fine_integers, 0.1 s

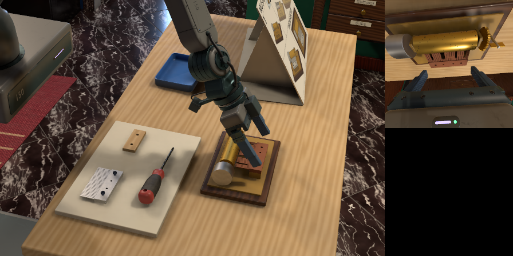R 705 6 75, 56 1 -83, -2 100 0, 109. Base. Camera 825 -1094 898, -20 79 -58, 96 27 4
70539,632,7488,-249,25486,45,10850,0,0,0

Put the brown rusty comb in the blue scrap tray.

70568,636,6246,-237,25481,29,10850,0,-1,4
